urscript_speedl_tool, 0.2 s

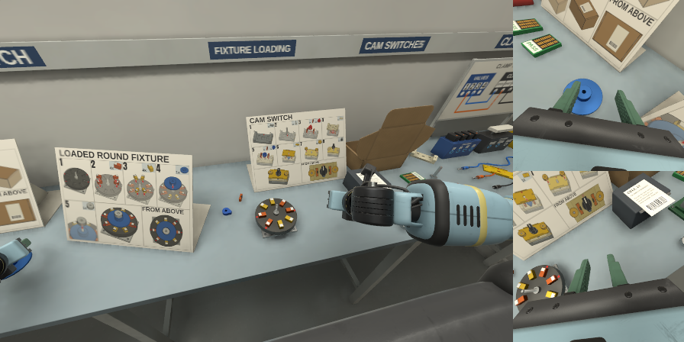R 257 441 386, 14 72 68, 98 -1 -19, 32. L -693 513 261, -62 55 56, 66 -1 75, 64. Base. Head -12 40. Camera 573, 0 64 77, 100 0 0

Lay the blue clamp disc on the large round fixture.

speedl(in_tool([0.000, 0.000, 0.000, 0.00, 0.00, 0.00]), a=5) # right
rq_move(181) # right
speedl(in_tool([0.003, -0.009, 0.015, 0.02, 0.00, -0.01]), a=5) # left
rq_move(106) # left
set_base([0.000, 0.000, 0.00])
set_head([0.00, 0.00])
